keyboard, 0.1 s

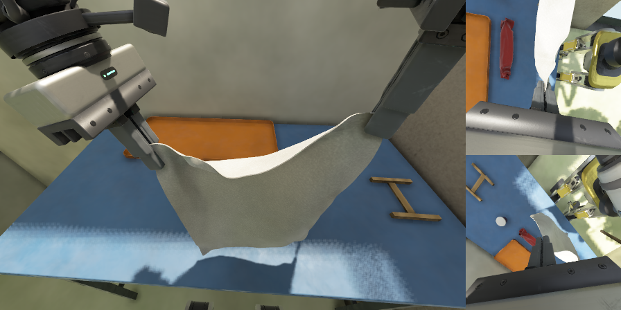R 136 89 133, 1 100 0, -54 1 -84, 2. L -104 170 163, 30 95 -6, -16 -1 -99, 2. Base. Camera 461, 0 71 70, 100 0 0

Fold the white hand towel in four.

R> d1 f6 s3 q4 x2 L> a3 r4 s5 i1 q1 j3 x1
